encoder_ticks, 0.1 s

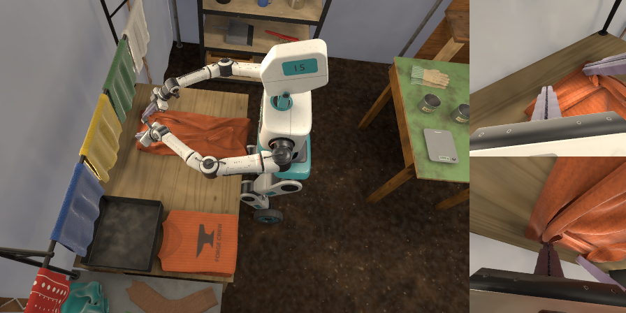R joints 74 17 -73 54 62 -48 12, 762 -78 842, 63 30 -72, -44 90 0, 2. L joints 80 13 -86 50 -112 42 19, 768 53 841, 64 -29 -71, -41 -91 0, 3. Torso joints 282. Base. Camera 264 866 2304, -1 -46 -89, -99 -9 6
2894,2237,1220,2658,2756,1507,2184,2,2956,2194,1075,2615,768,2529,2268,3,282,0,0,2048

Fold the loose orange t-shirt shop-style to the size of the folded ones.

2886,2228,1219,2650,2746,1524,2189,0,2949,2177,1077,2589,777,2518,2245,0,282,0,0,2048
